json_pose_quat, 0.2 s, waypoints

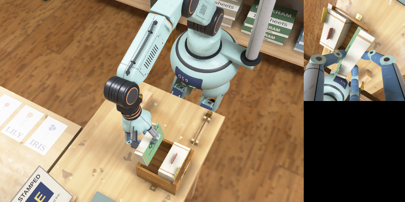R 538 111 184, -12 21 -97, 10 -97 -22, 35, tips 0 -29 147, 20 13 145, -20 13 145. Base. Camera 961 444 1143, -47 -34 -81, -58 81 0
{"arm": {"position": [0.538, 0.111, 0.184], "rotation": [0.109, -0.991, -0.055, 0.055], "gripper": 0.035, "thumb": [0.000, -0.029, 0.147], "index": [0.020, 0.013, 0.145], "middle": [-0.020, 0.013, 0.145]}, "base": [0.000, 0.000, 0.000]}

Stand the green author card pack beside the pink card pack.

{"arm": {"position": [0.532, 0.133, 0.191], "rotation": [0.123, -0.989, -0.059, 0.065], "gripper": 0.020, "thumb": [0.000, -0.022, 0.145], "index": [0.020, 0.008, 0.144], "middle": [-0.020, 0.008, 0.144]}}
